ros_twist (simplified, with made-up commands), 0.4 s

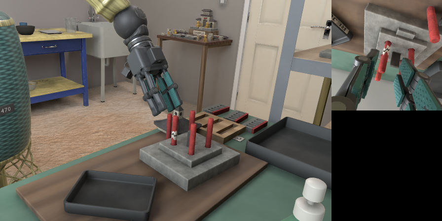R 713 86 150, 61 -21 -76, 33 94 0, 36. Camera 1028 -505 387, -44 83 -36, 87 48 5

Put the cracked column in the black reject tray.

twist: {linear: {x: 0.012, y: -0.016, z: -0.024}, angular: {x: -0.01, y: -0.08, z: 0.01}}
gripper: {position: 0.036}
